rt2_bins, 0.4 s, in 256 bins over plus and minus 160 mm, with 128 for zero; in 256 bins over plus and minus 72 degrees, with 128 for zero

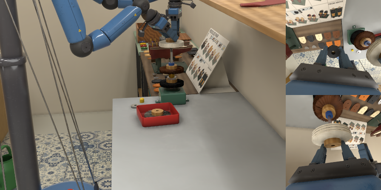R 601 -85 316, 69 17 -71, -24 97 0, 48. L 680 77 308, 0 0 -100, -54 -84 0, 38. Base. Camera -56 -1913 682, 25 91 -32, 96 -28 -4

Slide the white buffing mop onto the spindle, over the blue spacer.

0 130 129 111 128 128 128 151 128 128 128 128 128 128 178 128 128 128
